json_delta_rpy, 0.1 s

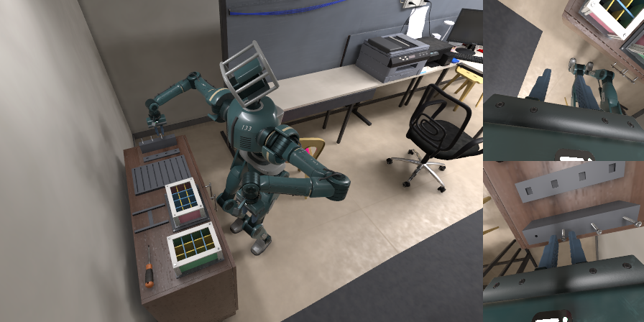R 291 -566 915, 0 0 -100, 94 -33 0, 20. L 349 330 1078, 0 0 -100, 0 -100 0, 44. Base. Camera 741 727 1975, -46 -52 -72, -75 67 -1

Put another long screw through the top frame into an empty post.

{"right": {"position": {"x": 0.1, "y": 0.1, "z": 0.0}, "rotation": {"roll": -0.4, "pitch": 0.4, "yaw": -0.5}, "grip": 0.00}}
